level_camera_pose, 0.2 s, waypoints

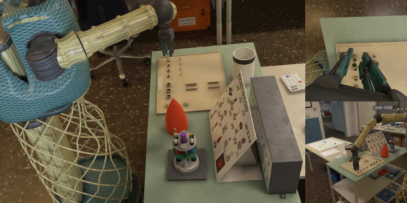R -76 1281 1850, 0 100 -1, 94 -1 -35, 28. Base. Camera 1349, -9 67 74, 99 13 0
R481820713500600499594499465028 B500500500

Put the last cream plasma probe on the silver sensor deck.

R481825712501600499594499465028
